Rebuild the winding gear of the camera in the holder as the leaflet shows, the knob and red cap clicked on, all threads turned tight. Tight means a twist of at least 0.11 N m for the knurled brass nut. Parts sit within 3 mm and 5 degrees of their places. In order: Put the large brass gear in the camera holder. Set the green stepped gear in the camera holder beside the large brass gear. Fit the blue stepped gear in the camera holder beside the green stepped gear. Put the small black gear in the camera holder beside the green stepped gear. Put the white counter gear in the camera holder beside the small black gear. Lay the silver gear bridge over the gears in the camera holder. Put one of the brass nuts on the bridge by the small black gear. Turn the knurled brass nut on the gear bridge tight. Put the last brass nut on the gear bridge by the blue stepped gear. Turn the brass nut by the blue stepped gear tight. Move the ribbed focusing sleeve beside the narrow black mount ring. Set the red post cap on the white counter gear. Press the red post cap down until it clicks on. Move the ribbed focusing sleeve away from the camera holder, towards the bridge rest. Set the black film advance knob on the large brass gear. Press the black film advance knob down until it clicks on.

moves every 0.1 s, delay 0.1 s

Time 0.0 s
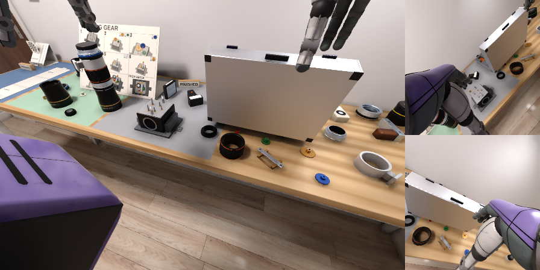C543 R541518316500600500556500583096t515488623i521606624m504606625r487607622e582488247 L444514325500600500444500417096t515512623i521394624m504394625r487393622e393528292 E535542

hold
R500497500 L500498500
R500492499e500495501 L500492500e500493499
R499484499e499489501 L499485499e499485498
R499478500501500500500e498483500 L500478499e500480499
R500474500e497481499 L500474499501500500500e502477502
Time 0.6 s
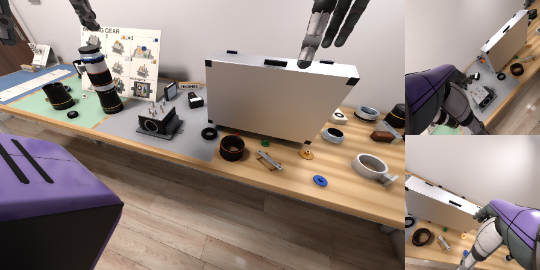C543 R541516317500600501556499583096t515488623i521606624m504606625r487607622e583490248 L445513326500600500444500417096t515512623i521394624m504394625r487393622e394529294 E535542

R500473499e496480499 L500474500e502477502
R500479499e497482499 L499480500e500480500
R500482500500500499500e498482499 L500481500e499481499
R500479500e497479498 L500478499500500499500e499478499
R500478500e497479497 L500478499e499479498
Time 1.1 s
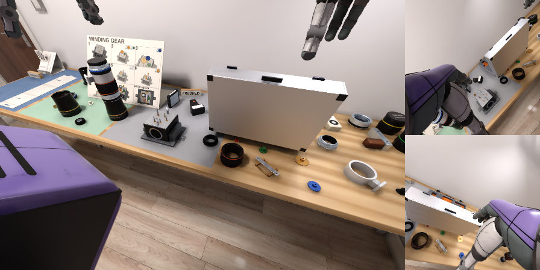C543 R543515319501600501556499583096t515488623i521606624m504606625r487607622e582490249 L446512328501600501444501417096t515512623i521394624m504394625r487393622e396527296 E535542

R500481500e498481497 L500481500e498480498
R500481500e498481497 L500482500e498480497
R500480500e498480497 L500480500e498479497
R500482500e497481497 L500482501e498479497
R500486501e498483497 L501485501e497481496
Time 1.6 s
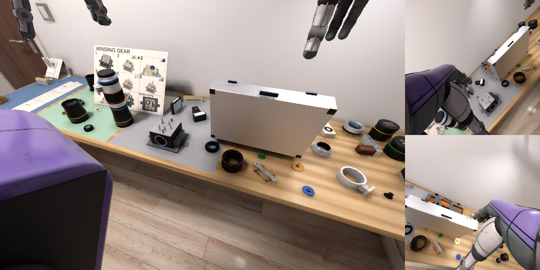C543 R545516322501600501556499583096t515488623i521606624m504606625r487607622e583491251 L448513332501600501444501417096t515512623i521394624m504394625r487393622e397527298 E535542

R501495502499500501500e500488498 L501493501499500501500e497487496
R501500502 L501498502
R502502501
L500501500
hold
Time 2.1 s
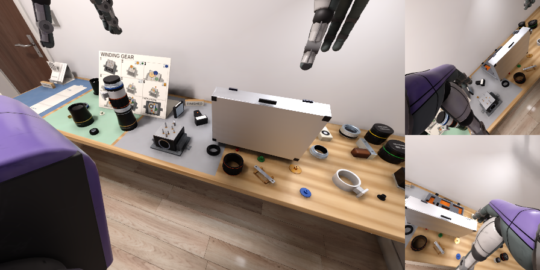C543 R546520325500600500556500583096t515488623i521606624m504606625r487607622e584493252 L450516334500600500444500417096t515512623i521394624m504394625r487393622e397529299 E535542

hold
hold
L500500501
L500500502500501500500
L501501502
L501502503499502499500
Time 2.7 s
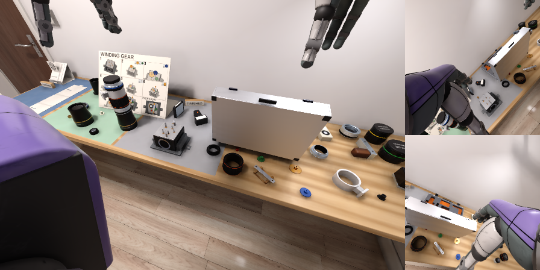C543 R546520325500600500556500583096t515488623i521606624m504606625r487607622e584493252 L450516334500600500444500417096t515512623i521394624m504394625r487393622e397529299 E535542

L502503505498502499500
L502504507498503499500
L503504507499503499500
Re501500500 L503505508499504498500e503505504
L504506509498504498500e503505504
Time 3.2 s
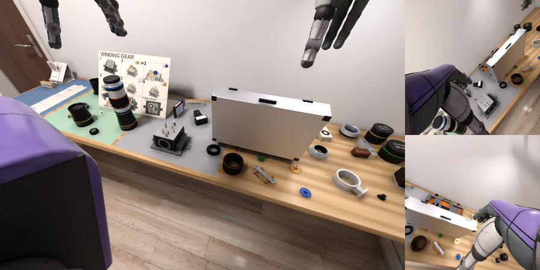C543 R546520325500600500556500583096t515488623i521606624m504606625r487607622e584493252 L451518337502600497440499420096t515512623i521394624m504394625r487393622e398530299 E535542

Re500500500 L506508512498505498500e504506505
L506509512498506498500e502506503
Re500500500 L507508512499506498500e503504504
Re500501501 L508510513499506498500e504505505
L509509514499506498500e505505506
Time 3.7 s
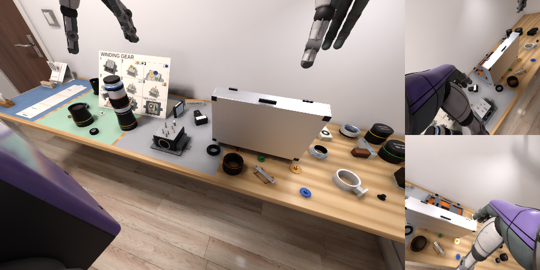C543 R546520325500600500556500583096t515488623i521606624m504606625r487607622e584493253 L455523343505600493432498427096t515512623i521394624m504394625r487393622e399532302 E535542

L509510514498506498500e505504506
L511511514499506498500e506504507
L512511515500506498500e506504507
L512511515500507498500e506501507
L512511514500507499500e506502506
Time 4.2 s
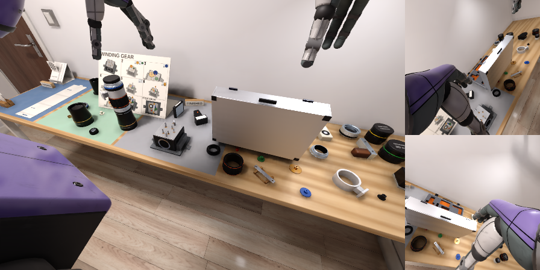C543 R546519324500600500556500583096t515488623i521606624m504606625r487607622e584493252 L461528352508599490423500437096t515512623i521394624m504394625r487393622e402533305 E535542

L513510515500506499500e507501507
L513510516501506499500e507500507
L513511515501505500500e506500506
L512510514501505500500e506498506
L511509513502505500500e505497505
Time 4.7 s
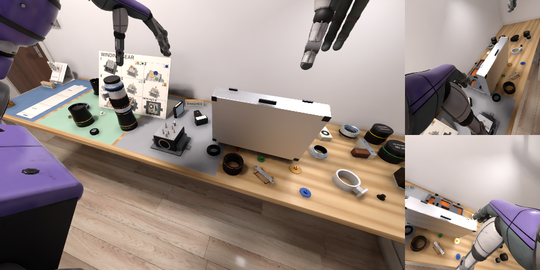C543 R547520325500600500556500583096t515488623i521606624m504606625r487607622e584493253 L468535360508599491416501445096t515512623i521394624m504394625r487393622e406534310 E535542

L510509513502505501500e505495505
L509508513502504501500e505494505
L508507512503503501500e504494504
L507507512503503501500e504494504
L505506511503503502500e504493504
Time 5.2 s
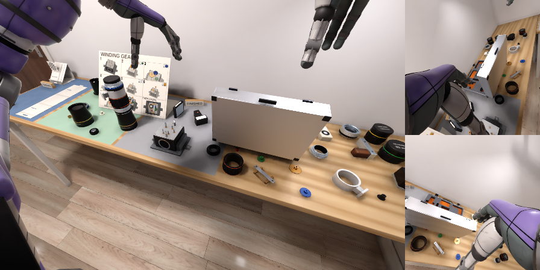C543 R546520325500600500556500583096t515488623i521606624m504606625r487607622e584493253 L472539367505600494412502452096t515512623i521394624m504394625r487393622e409531312 E535542

L504506510502502502500e504496503
L503504509502502502500e502494502
L502504508502502501500e502495501
R500501500 L500503507502501501500e501496501
L500503506502501501500e501496501
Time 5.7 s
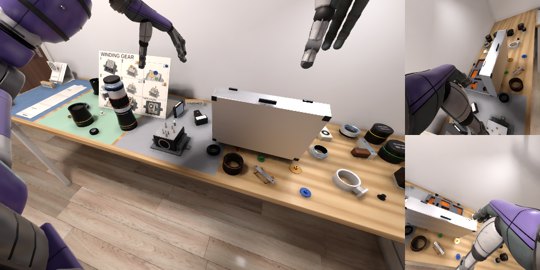C543 R546520325500600500556500583096t515488623i521606624m504606625r487607622e584493253 L473542373502600498410500455096t515512623i521394624m504394625r487393622e411528314 E535542

L501502505502501501500e501497501
L501501504e501498501
L500501503501500501500e500498500
hold
hold
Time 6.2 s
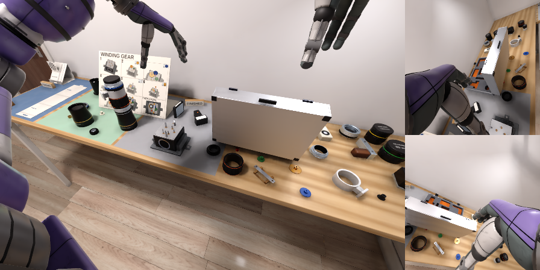C543 R546520325500600500556500583096t515488623i521606624m504606625r487607622e584493253 L473542374500600500410500456096t515512623i521394624m504394625r487393622e411527314 E535542

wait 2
R499500500500500501500
R497502500500500503500
R493504500500499506500e503500497
R489505499500499510500e504498495
R485505498500499515500e506500495
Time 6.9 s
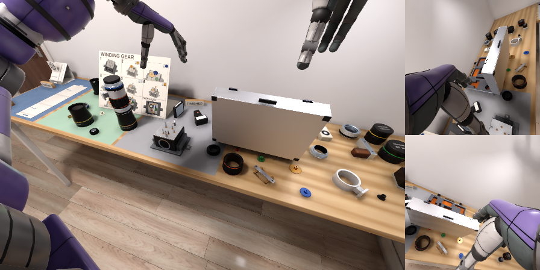C543 R544521324493600500555504583096t515488623i521606624m504606625r487607622e585493252 L473542374500600500410500456096t515512623i521394624m504394625r487393622e411527314 E535542

R481506496500499519500e509505496
R477506495499499524500e512506493
R473502494498500527500e511504492
R470498492497502531500e512506492
R467492490496504536500e515510491
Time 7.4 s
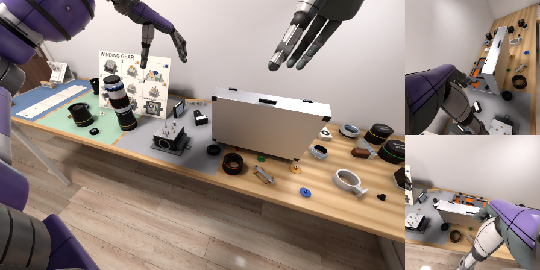C543 R530523322454589497548528583096t515488623i521606624m504606625r487607622e591496248 L473542374500600500410500456096t515512623i521394624m504394625r487393622e411527314 E535542

R467484488494506540500e517509487
R470475488491508544500e517509486
R475468489489510546500e516510487
R483460492486512549500e518512484
R493453496483514552500e518512482
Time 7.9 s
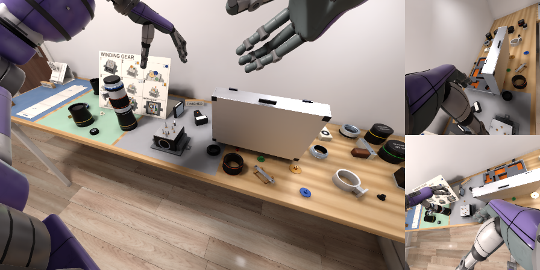C543 R512509315404528499520570569096t515488623i521606624m504606625r487607622e600501241 L473542374500600500410500456096t515512623i521394624m504394625r487393622e411527314 E535542

R506449501480516553500e517513482
R521450507477517554500e516514481 Le500501500
R535454512474518556500e517515480
R548461516471519557500e516514480
R558473519469519557500e514512479
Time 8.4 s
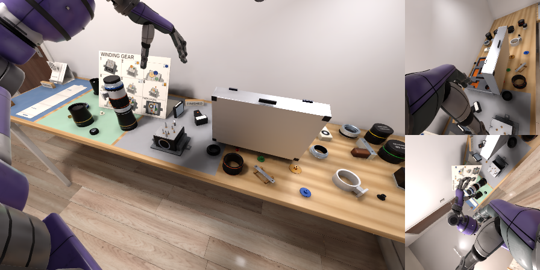C543 R523479320428442538454581537096t515488623i521606624m504606625r487607622e609508231 L473542375500600500410500456096t515512623i521394624m504394625r487393622e411527314 E535542

R565490520467518556500e512512480
R567503518467517555500
R563518513467517553500
R557531508466516552500e508507480
R549541501467515550500e507510483
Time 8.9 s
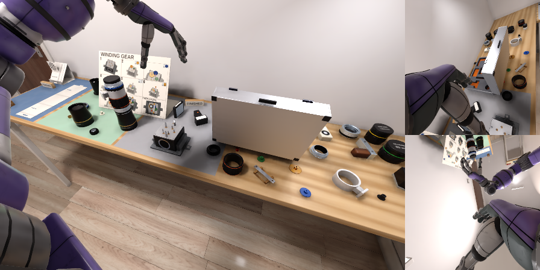C543 R563482332520461590405515527096t515488623i521606624m504606625r487607622e614512220 L473542374500600500410500456096t515512623i521394624m504394625r487393622e411526314 E535542

R541550495466515548500e506510485
R534555488467515546500e505506483
R527556482469516542500e504504484
R523556475469517540500e504507484
R522555470470518538500
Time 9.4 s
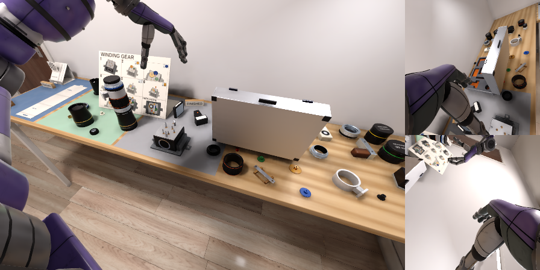C543 R581511326544539581424469557096t515488623i521606624m504606625r487607622e617517212 L473542374500600500410500456096t515512623i521394624m504394625r487393622e411526314 E535542

R524554465471519535500
R527552460472521533500e503511479
R528546458475522529500e503515478
R529541458477523526500e502515478
R527533461480520521500e501513478 L500499500
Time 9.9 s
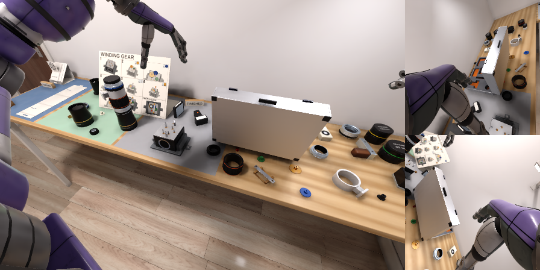C543 R595541303523592531473476593096t515488623i521606624m504606625r487607622e619524199 L473542374500600500410500456096t515512623i521394624m504394625r487393622e411526314 E535542

R525527465484518517500e500511479
R520522470487515514500e499508483
R515517476490512510500e499507486
R510509485493508506500
R505506492496504503500
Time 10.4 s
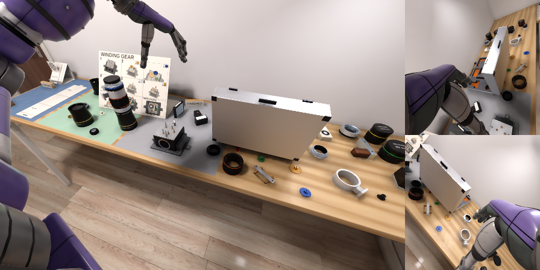C543 R605554286502600502505498600096t515488623i521606624m504606625r487607622e619528191 L473542375500600500410500456096t515512623i521394624m504394625r487393622e411527314 E535542

hold
hold
hold
hold
Ri499500500m500487500r500495501
Ri496500500m500461491r500472499
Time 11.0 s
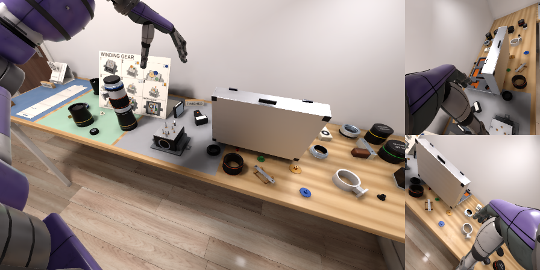C543 R606555285500600500507500600096t515488623i521606624m504603625r487606622e619528190 L473542374500600500410500456096t515512623i521394624m504394625r487393622e411526314 E535542

Ri495500500m501444468r501440477
Ri496500500m502455454r502442452
Rm502478461r505468448
Rm501495480r502494472
Rr500499491
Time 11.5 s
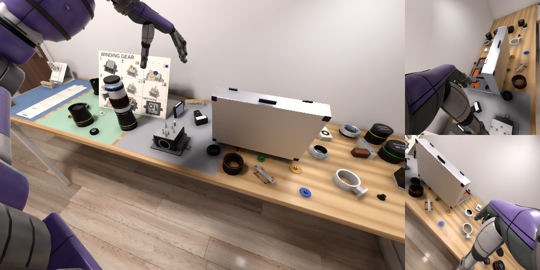C543 R606555285500600500507500600072t515488623i516605624m506544575r490540570e619528191 L473542374500600500410500456096t515512623i521394624m504394625r487393622e411526314 E535542

Rm500500498r500500496
R499504504500502502500t500504501i499491501
R496515513501508505500t500510501i499485501
R493526524501515508500t500511501i500485501
R490535532502520510500t500513500i500487500
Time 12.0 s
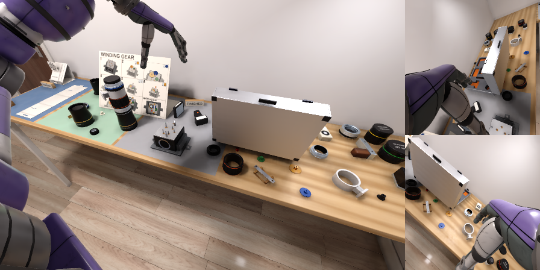C543 R604561291493600501519500598056t515497624i515591625m506544574r490540566e619530195 L473542375500600500410500456096t515512623i521394624m504394625r487393622e411527314 E535542

R489539535504522511500t500512500i500487500
R489540536506523511500t500512500i500488500
R488541536507524511500t500513500i500488500
R487542536508524511500t500511500i500488500
R488542536509524510500t500510500i500490500e493526530
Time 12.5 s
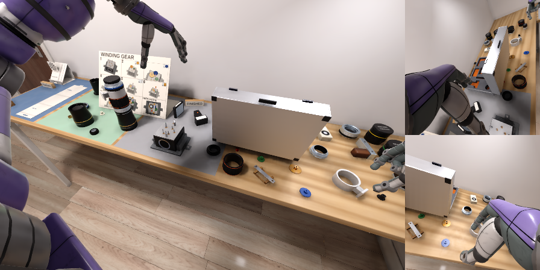C543 R596582310476595517558500581027t515516624i515572625m506544574r490540566e618542210 L473542374500600500410500456096t515512623i521394624m504394625r487393622e411526314 E535542

R487543537510525509500t500509500i500495500
R487543537510525508500t500510500i500497500
R486543536511525507500t500508498i501489497m500500499
R486542535512524506500t500499500i500499500m500500501
R486540533512523505500t500501500i500501500m500500501e470538532
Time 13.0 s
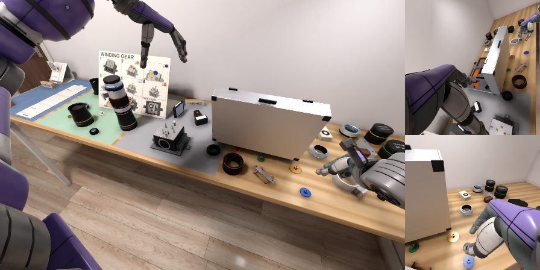C543 R589605331475585546588500547010t515527623i516561624m506544574r490540566e608561227 L473542374500600500410500456096t515512623i521394624m504394625r487393622e411526314 E535542

R487536531511521504500t501518495i502486495m500500499r500500498e468533530
R490530526509518502500t500500501i500502500m500500499r500500501e469528526
R492523518507513501500t500502500i500499500r500500501e474521519
R497510508504507500500t499492502i498510503m500500501r500500501
R500502502
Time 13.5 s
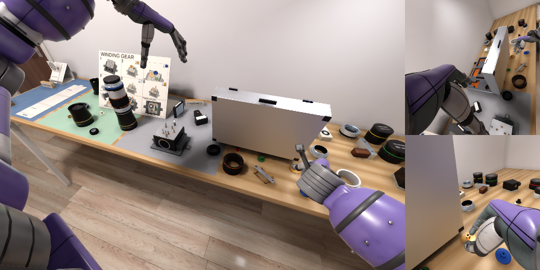C543 R584619343486577563598500522006t515531624i516561624m506544574r490540566e595574238 L473542374500600500410500456096t515512623i521394624m504394625r487393622e411526314 E535542

hold
hold
R506506503i500501500
R513511505
R515513506
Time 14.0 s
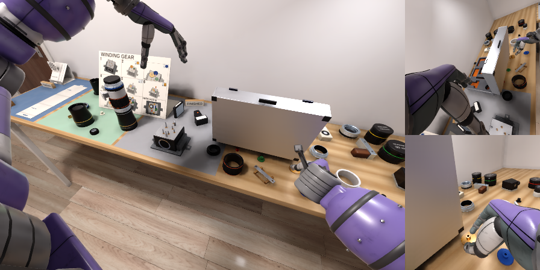C543 R587621344487577563598500521011t515528624i515565625m506544575r490540566e594574239 L473542375500600500410500456096t515512623i521394624m504394625r487393622e411527314 E535542

R514513506
R511513507
R508512507
R504512508
R500510508
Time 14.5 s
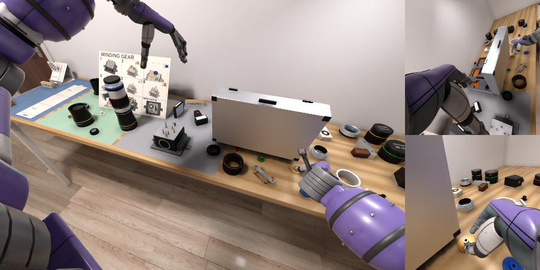C543 R592628349487577563598500521011t515528624i515565625m506544575r490540566e591576241 L473542374500600500410500456096t515512623i521394624m504394625r487393622e411527314 E535542

R499509507
R499508506
R499506504
hold
hold
